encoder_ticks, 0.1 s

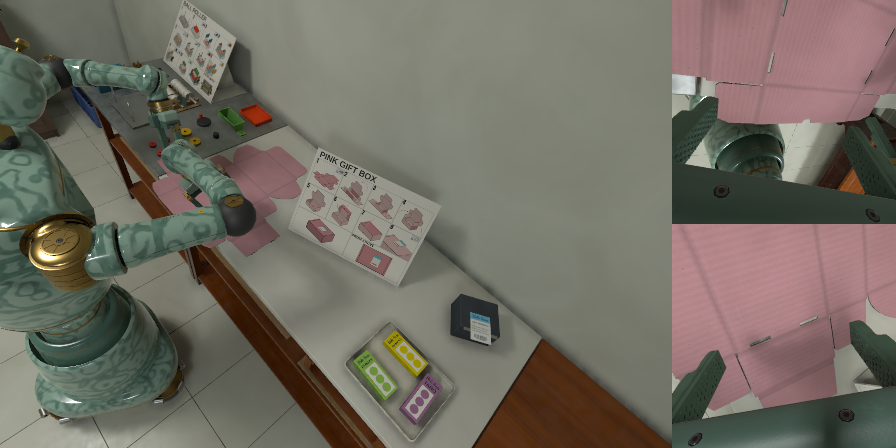R joints 102 22 -99 114 94 -100 36, 495 -44 108, 40 0 -92, 92 1 40, 110. L joints 89 53 -75 107 131 -95 84, 482 176 146, -7 -42 -91, 7 -91 41, 110. Torso joints 246. Base. Camera 122 -791 981, 53 37 -76, 71 -68 17
3212,2293,921,3340,3120,905,2455,110,3055,2649,1200,3268,3535,963,3005,110,246,0,0,2048

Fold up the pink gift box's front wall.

3211,2293,921,3340,3119,906,2455,110,3097,2550,1086,3191,3424,1125,2931,110,247,0,0,2048
